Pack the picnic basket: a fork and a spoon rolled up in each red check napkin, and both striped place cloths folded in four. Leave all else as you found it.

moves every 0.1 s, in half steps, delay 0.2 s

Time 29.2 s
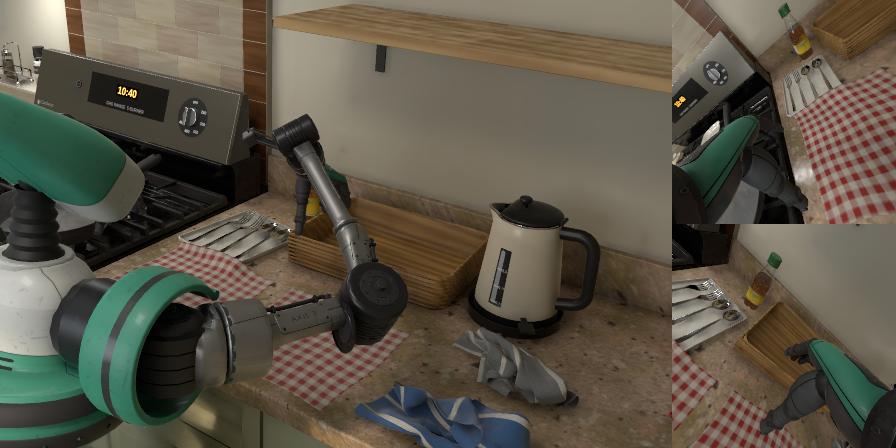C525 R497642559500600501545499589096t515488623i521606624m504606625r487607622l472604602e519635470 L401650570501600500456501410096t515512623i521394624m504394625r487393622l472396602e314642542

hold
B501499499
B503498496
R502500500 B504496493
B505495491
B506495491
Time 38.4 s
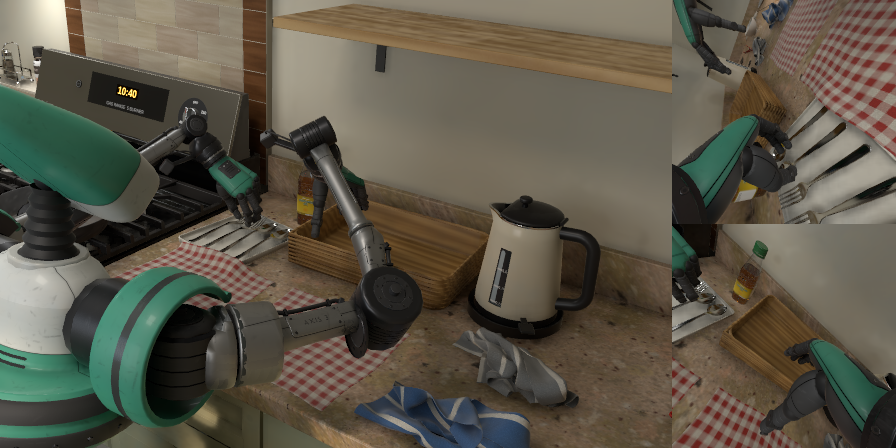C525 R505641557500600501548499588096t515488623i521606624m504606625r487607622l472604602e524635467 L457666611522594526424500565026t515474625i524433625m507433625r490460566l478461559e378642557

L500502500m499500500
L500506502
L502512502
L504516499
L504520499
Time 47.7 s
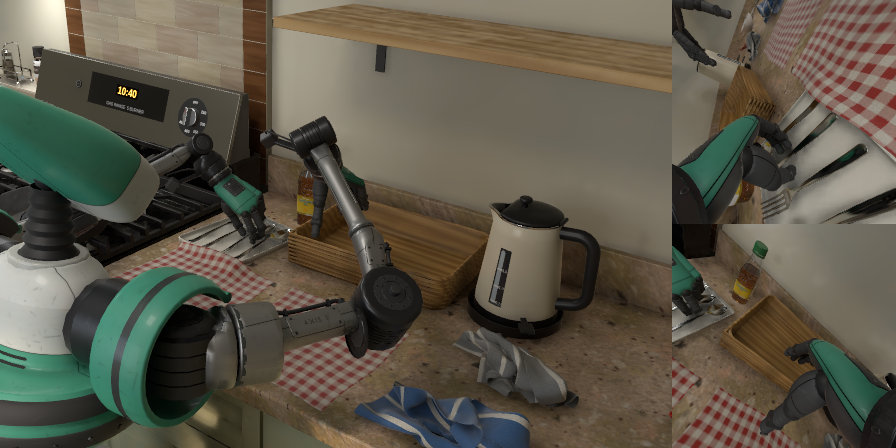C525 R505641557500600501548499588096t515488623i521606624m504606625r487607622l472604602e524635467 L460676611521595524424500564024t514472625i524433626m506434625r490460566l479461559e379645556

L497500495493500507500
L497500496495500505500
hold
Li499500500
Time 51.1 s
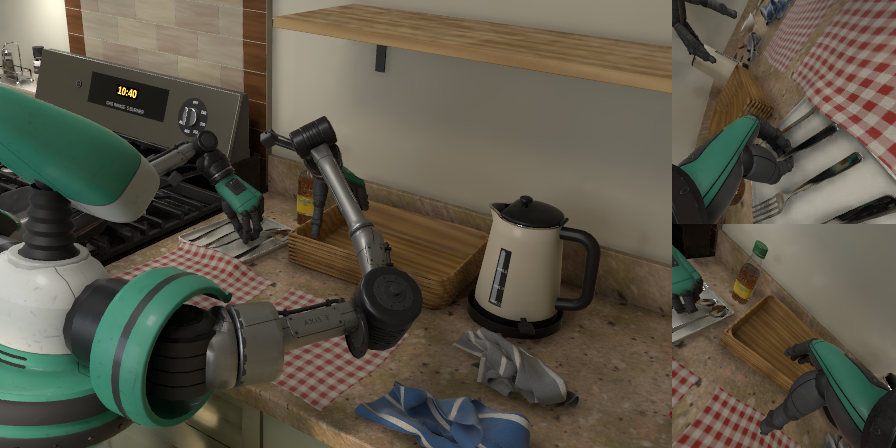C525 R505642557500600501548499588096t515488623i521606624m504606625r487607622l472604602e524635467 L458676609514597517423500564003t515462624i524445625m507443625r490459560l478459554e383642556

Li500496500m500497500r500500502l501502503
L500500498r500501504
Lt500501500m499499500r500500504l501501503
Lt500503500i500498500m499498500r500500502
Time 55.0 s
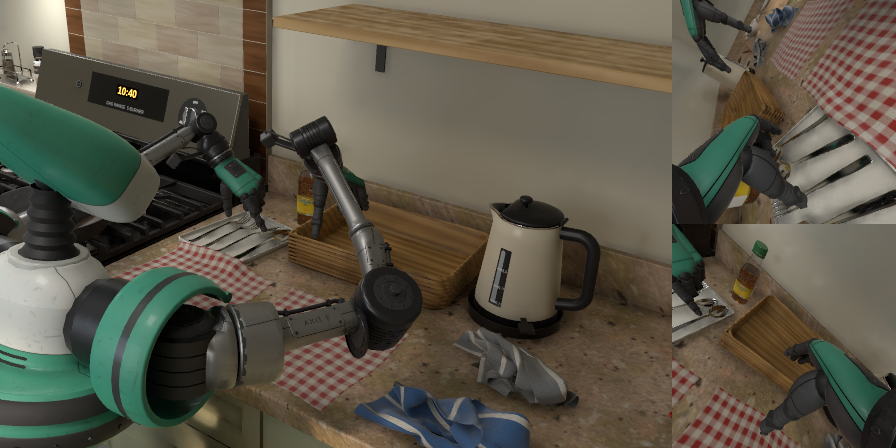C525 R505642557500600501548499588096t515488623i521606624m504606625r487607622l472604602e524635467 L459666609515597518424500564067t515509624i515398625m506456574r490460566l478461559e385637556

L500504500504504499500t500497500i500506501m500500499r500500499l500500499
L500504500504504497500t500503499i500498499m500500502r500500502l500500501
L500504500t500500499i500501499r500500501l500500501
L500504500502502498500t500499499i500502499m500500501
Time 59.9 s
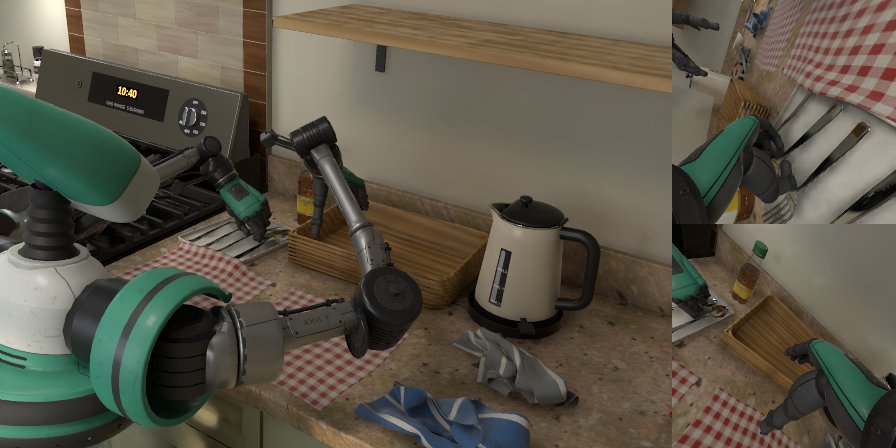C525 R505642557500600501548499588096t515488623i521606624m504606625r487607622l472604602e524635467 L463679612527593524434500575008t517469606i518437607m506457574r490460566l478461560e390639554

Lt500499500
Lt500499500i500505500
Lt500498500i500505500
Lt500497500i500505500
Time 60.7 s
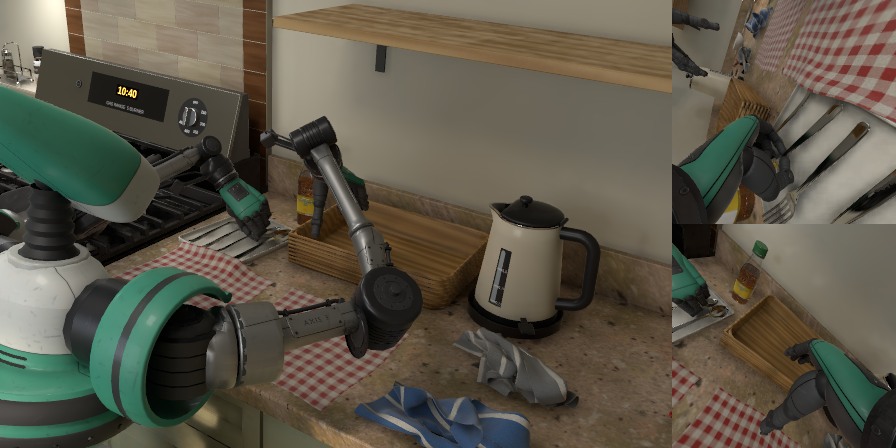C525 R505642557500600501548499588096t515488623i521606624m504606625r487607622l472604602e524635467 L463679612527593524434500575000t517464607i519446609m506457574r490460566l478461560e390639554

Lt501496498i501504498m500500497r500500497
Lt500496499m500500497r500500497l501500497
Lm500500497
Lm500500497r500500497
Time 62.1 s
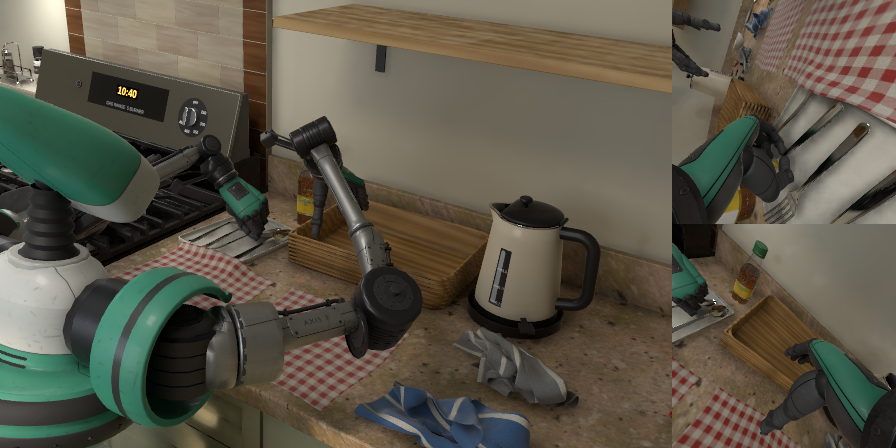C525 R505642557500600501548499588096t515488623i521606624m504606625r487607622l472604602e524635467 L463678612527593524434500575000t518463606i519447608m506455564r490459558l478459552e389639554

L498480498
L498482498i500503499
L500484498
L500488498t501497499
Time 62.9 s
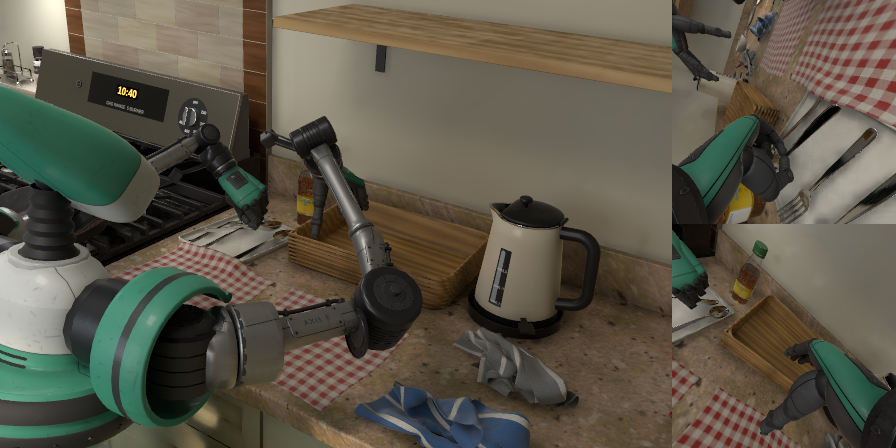C525 R505642557500600501548499588096t515488623i521606624m504606625r487607622l472604602e524635467 L462672612527593524434500575000t518462606i519448608m506455564r490457557l478459552e389637554

L498496500
L498494498
L497488496
L497484495
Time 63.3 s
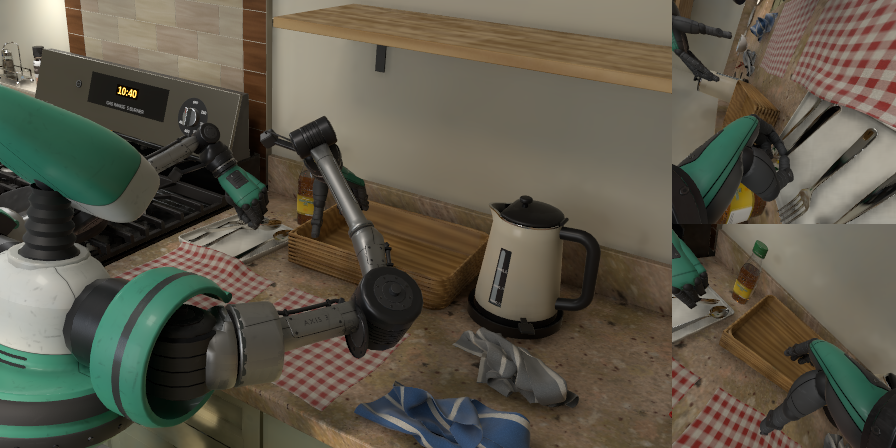C525 R505642557500600501548499588096t515488623i521606624m504606625r487607622l472604602e524635467 L462672612527593524434500575000t518462606i519448608m506455564r490457557l478459552e389637554

L495480495
L494480493
L496480493
L497482495
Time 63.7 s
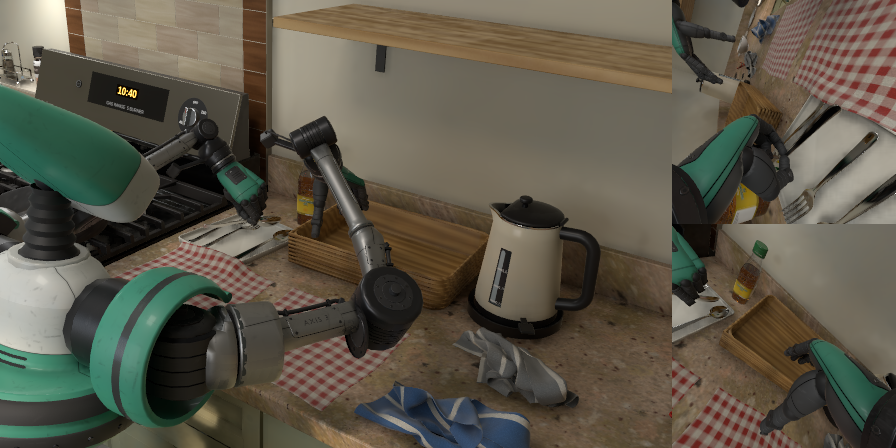C525 R505642557500600501548499588096t515488623i521606624m504606625r487607622l472604602e524635467 L461669611527593524434500575000t518462606i519448608m506455564r490457557l478459552e387637555

L497486496
L497492496
L500496498
hold
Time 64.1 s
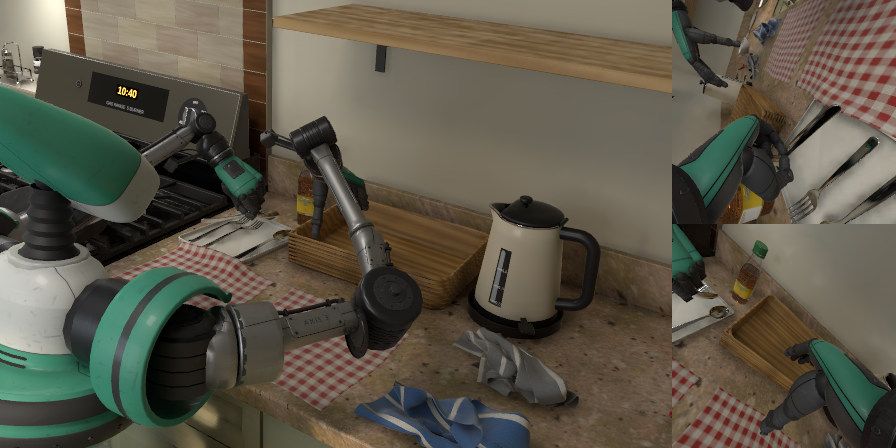C525 R505642557500600501548499588096t515488623i521606624m504606625r487607622l472604602e524635467 L461665610527593524434500575000t518462606i519448608m506455564r490457557l478459552e385637556

hold
hold
L497498496500498500500
L497498495500496500500e481506506
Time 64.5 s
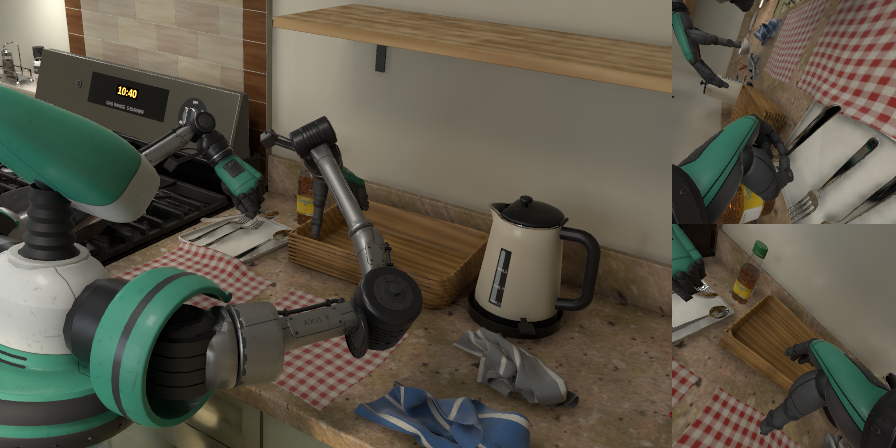C525 R505642557500600501548499588096t515488623i521606624m504606625r487607622l472604602e524635467 L461665610527593524434500575000t518462606i519448608m506455564r490457557l478459552e385637556

L494498493500492502500
L492498489500486502500
L490500482503482504500
L487498478503478504500
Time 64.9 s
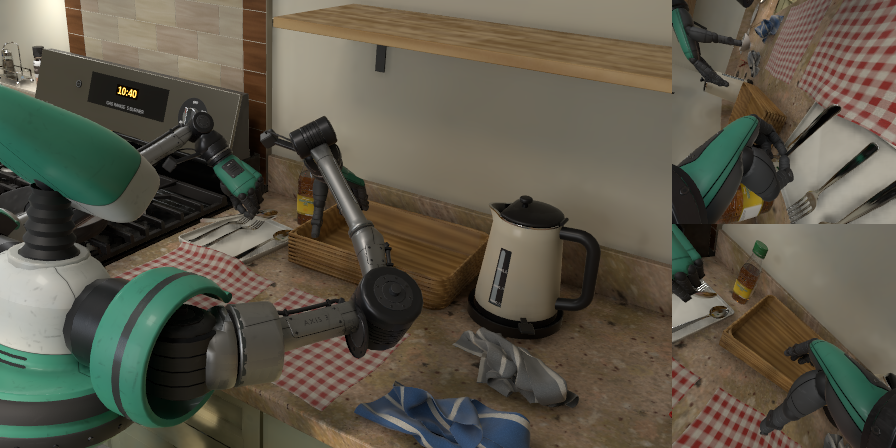C525 R505642557500600501548499588096t515488623i521606624m504606625r487607622l472604602e524635467 L460665609525594525431499572000t518462606i519448608m506455564r490457557l478459552e381639557

L485498477503476504500
L485498475501472504500
L486498472501472506500
L486496470503472505500
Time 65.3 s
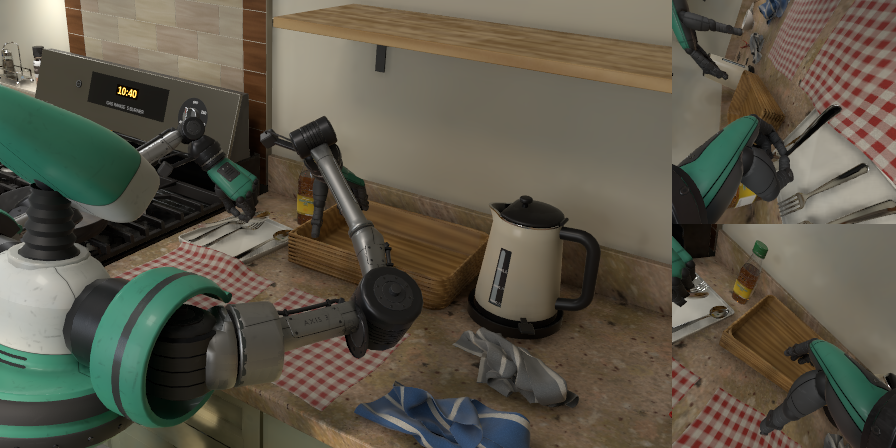C525 R505642557500600501548499588096t515488623i521606624m504606625r487607622l472604602e524635467 L457665605518594531420495559000t518462606i519448608m506455564r490457557l478459552e371645558

L486498472503472505500
L485498475503470505500
L485498475501470506500
L484498473501472506500
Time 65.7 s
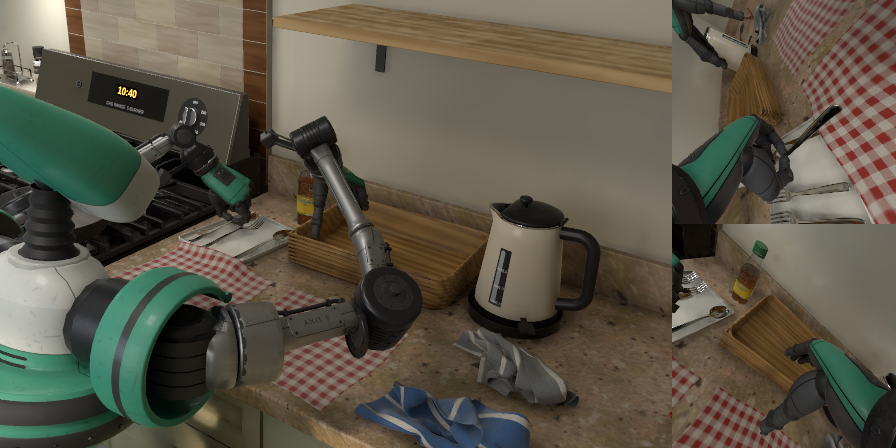C525 R505642557500600501548499588096t515488623i521606624m504606625r487607622l472604602e524635467 L453664599507593535409491541000t518462606i519448608m506455564r490457557l478459552e362648558

L486498472503472505500e475494499
L485498475503470505500
L485496475503470505500
L485498475503472505500
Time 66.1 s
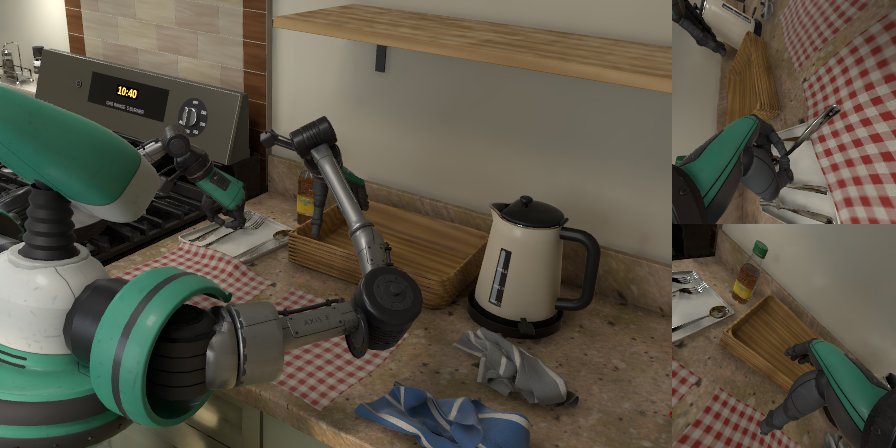C525 R505641557500600501548499588096t515488623i521606624m504606625r487607622l472604602e524635467 L450664594495593538403487520000t518462606i519448608m506455564r490457557l478459552e357648558

L487498474503472505500
L487498474501470506500
L487498474503470505500
L485498477503472505500
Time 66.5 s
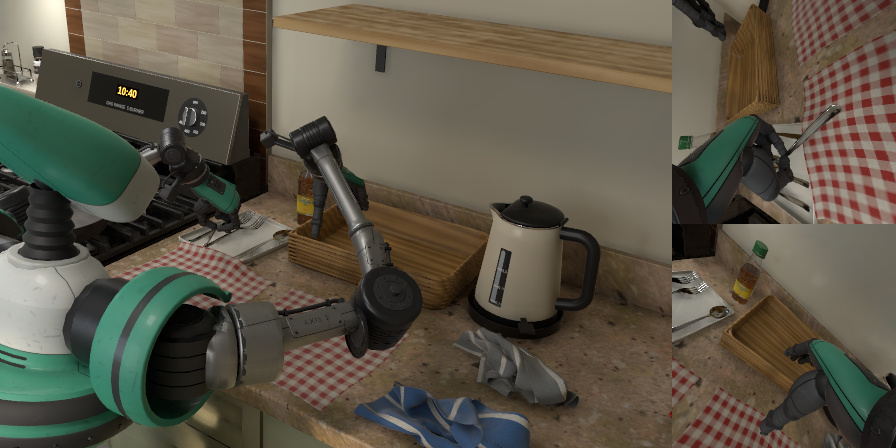C525 R505642557500600501548499588096t515488623i521606624m504606625r487607622l472604602e524635467 L446664588483591537401483498000t518462606i519448608m506455564r490457557l478459552e354647558

L485498477503472505500
L485498475501470506500
L487498474502470508500
L487498476504472507500
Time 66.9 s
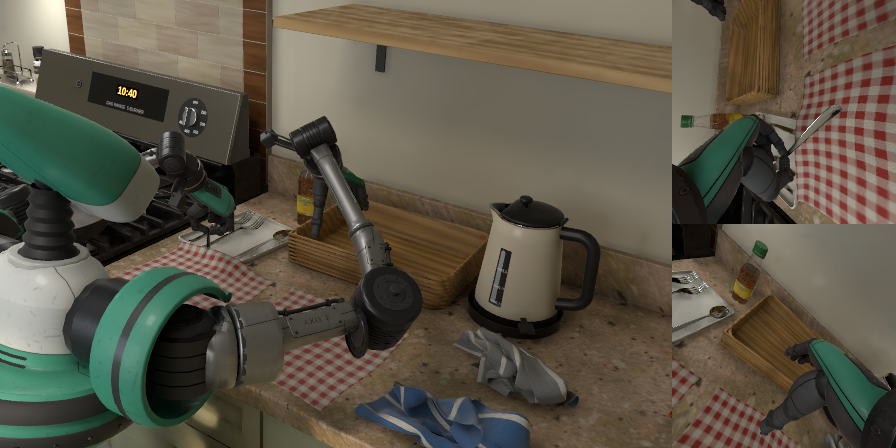C525 R505642557500600501548499588096t515488623i521606624m504606625r487607622l472604602e524635467 L442664583472590534405480476000t518462606i519448608m506455564r490457557l478459552e354646558

L485498477503472505500
L485498475503472505500
L485498475503470505500e515488503
L485498477504470507500e511478504
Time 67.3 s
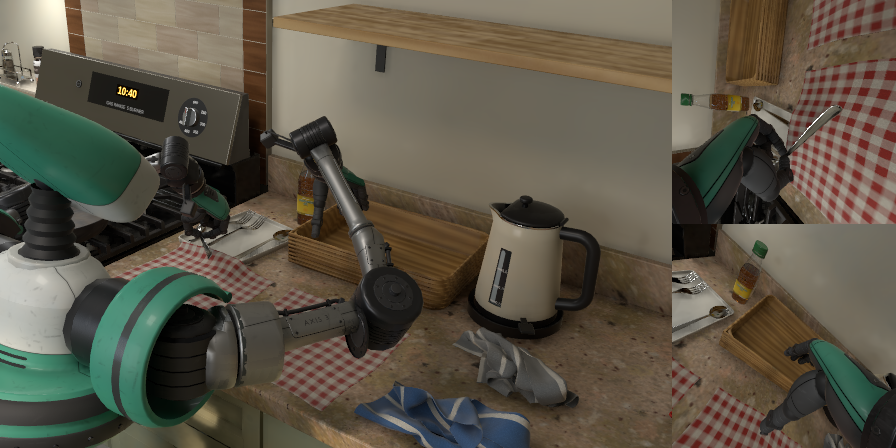C525 R505642557500600501548499588096t515488623i521606624m504606625r487607622l472604602e524635467 L439664578462588529413477456000t518462606i519448608m506455564r490457557l478459552e356646558

L485498477502472508500e511472504
L487498476501472506500e511470504
L485498477503472505500e511470504
L485498477503470505500e513468503
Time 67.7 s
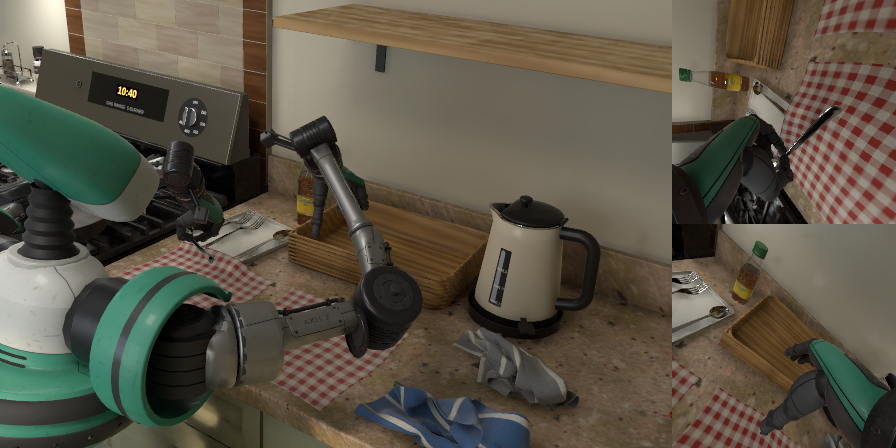C525 R505641557500600501548499588096t515488623i521606624m504606625r487607622l472604602e524635467 L435663573453585521426474438000t518462606i519448608m506455564r490457557l478459552e359642559

L485498477501470506500e513462501
L485498477501472506500e508448500
L485500477503474505500e506444499
L485504477503476505500e506452499
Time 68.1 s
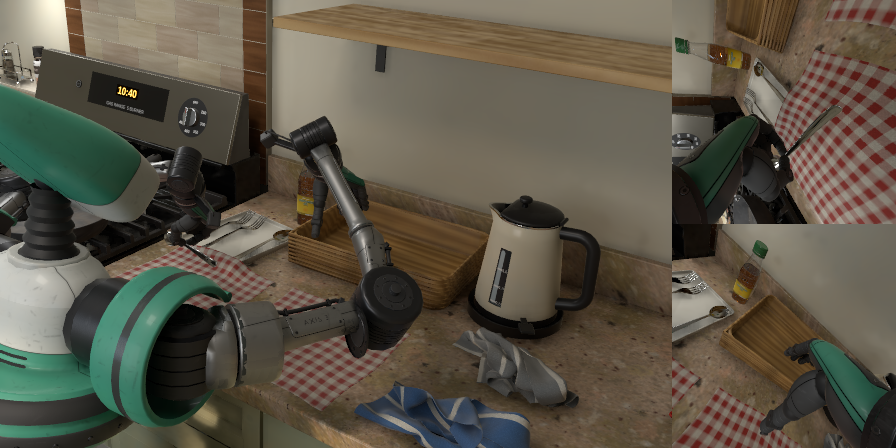C525 R505641557500600501548499588096t515488623i521606624m504606625r487607622l472604602e524635467 L431663567445583511444473422000t518462606i519448608m506455564r490457557l478459552e361632559

L487508478501480504500e505462497
L488512482501486504500e504474497
L490514484500492502500e499476496
L490522482498494500500e497480496
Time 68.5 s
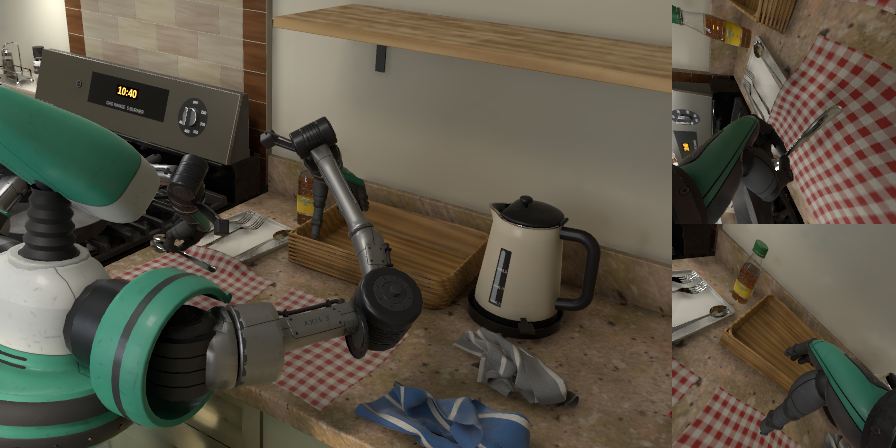C525 R505641557500600501548499588096t515488623i521606624m504606625r487607622l472604602e524635467 L428665562442581504456473414000t518462606i519448608m506455564r490457557l478459552e362625559

L492522481e497480496
L492526483e497482496
L493524485e498490498
L493520487e498490498
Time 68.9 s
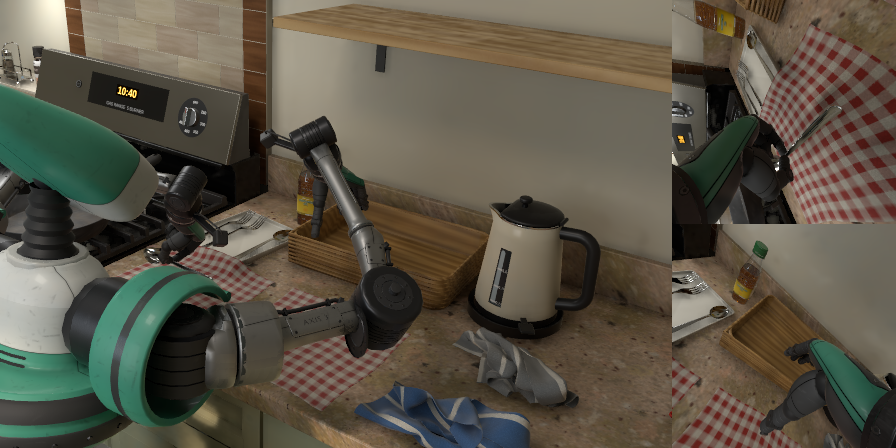C525 R505642557500600501548499588096t515488623i521606624m504606625r487607622l472604602e524635467 L426669559441581502460473413000t518462606i519448608m506455564r490457557l478459552e362620558

L496518489500500500500e504490497
L496512493e500490498
L496510493e502490498
Le502490498
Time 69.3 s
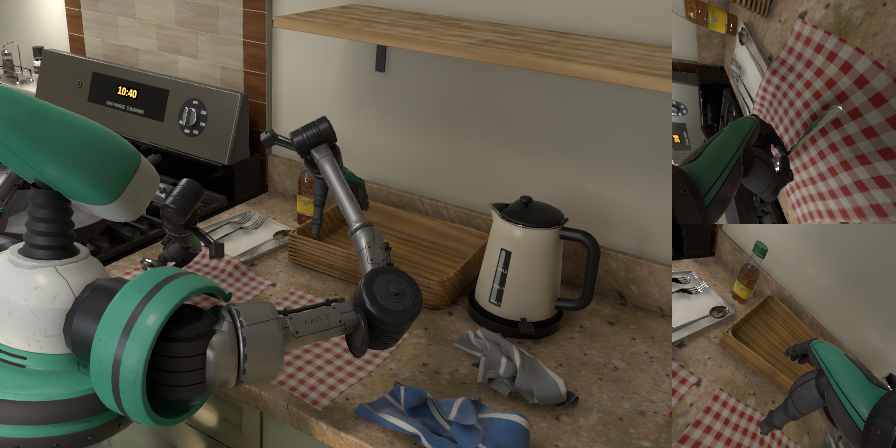C525 R505641557500600501548499588096t515488623i521606624m504606625r487607622l472604602e524635467 L425674557441581502460473413000t518462606i519448608m506455564r490457557l478459552e361618558

hold
L500500498
hold
hold
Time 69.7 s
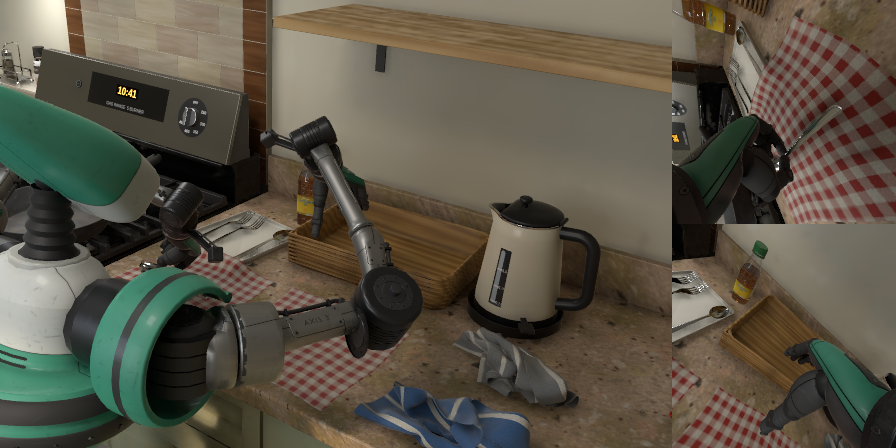C525 R505641557500600501548499588096t515488623i521606624m504606625r487607622l472604602e524635467 L425675556441581502460473413000t518462606i519448608m506455564r490457557l478459552e362616557

L500502500e504492497
L500506500e502490498
L500510500e505490497
L500514498e505490497
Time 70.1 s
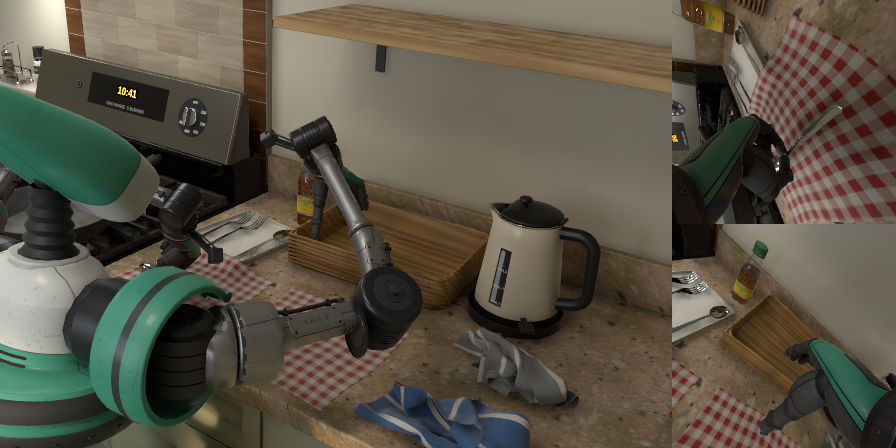C525 R505641557500600501548499588096t515488623i521606624m504606625r487607622l472604602e524635467 L425675556441581502460473413000t518462606i519448608m506455564r490457557l478459552e362615557

L500510500
L500508500
hold
L500500500
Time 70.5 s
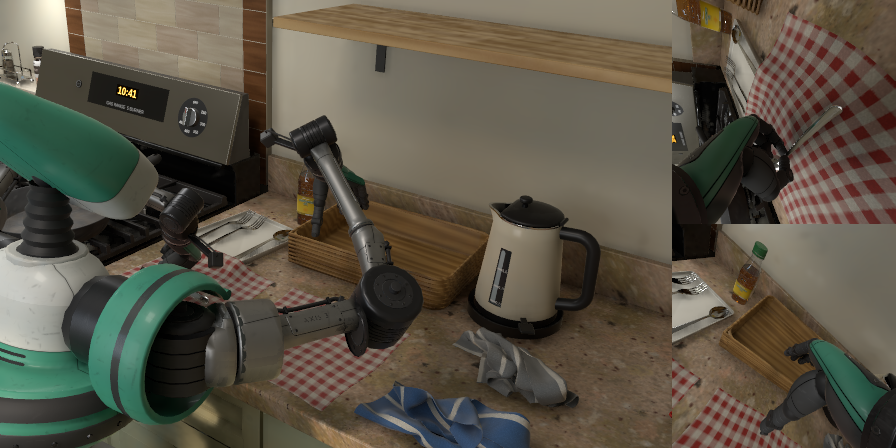C525 R505641557500600501548499588096t515488623i521606624m504606625r487607622l472604602e524634466 L424678556441581502460473413000t518462606i519448608m506455564r490457557l478459552e362613557

hold
hold
hold
Lt500499500i500501500
Lt500501500i500499500
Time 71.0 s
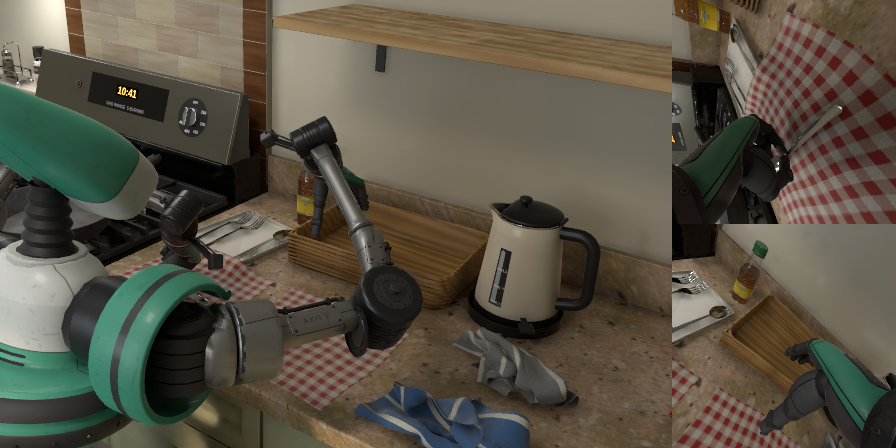C525 R505642557500600501548499588096t515488623i521606624m504606625r487607622l472604602e524635466 L424678556441581502460473413000t518462606i519448608m506455564r490457557l478459552e362614557

Lt500502500
Lt500502500i500498500
Lt500503500i499497500
Lt500506501i499492500m500501503r500501502l500500502
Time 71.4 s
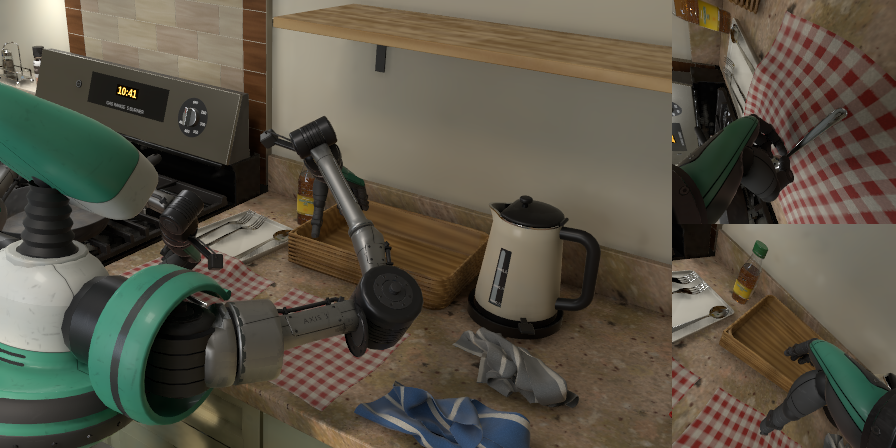C525 R505642557500600501548499588096t515488623i521606624m504606625r487607622l472604602e524635466 L425678556441581502460473413000t517464606i519447608m506455564r490457557l478459552e362614557

Lt500508501i499490500m500502504l500500503
Lt500505501m500502505r500502506l500501503
Lt500502499m500500506
Lm500499506r500501504l500500502
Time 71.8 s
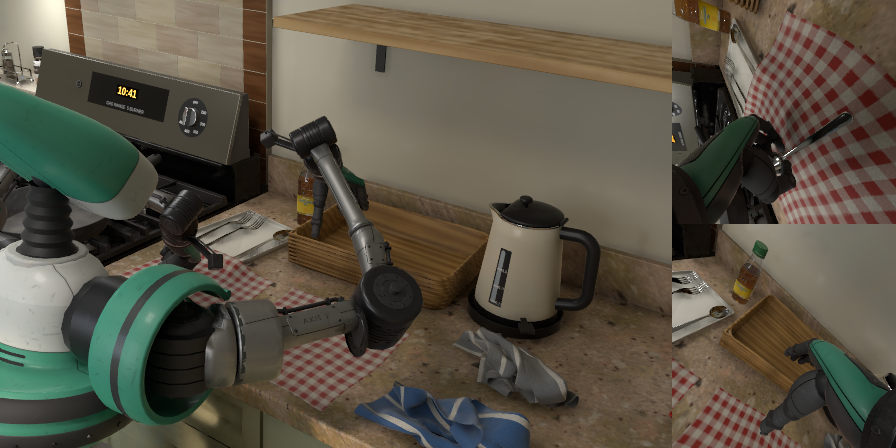C525 R505642557500600501548499588096t515488623i521606624m504606625r487607622l472604602e524635466 L424678556441581502460473413008t517470607i518438608m506457567r490459559l478459554e362614557

Ll500500502
Lr500500502
Ll501501503
Ll500500501
Ll500500501
